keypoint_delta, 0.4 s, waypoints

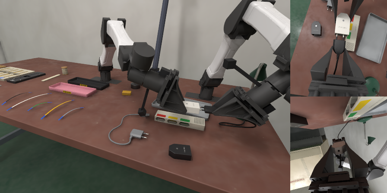R 129 238 444, 93 31 -19, 19 1 98, 39. L 222 226 420, -58 80 17, 27 0 96, 34. Camera 1135, 2 42 91, 100 -4 0

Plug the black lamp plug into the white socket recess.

R500500500502500510498500490 L491502507495499489502499508
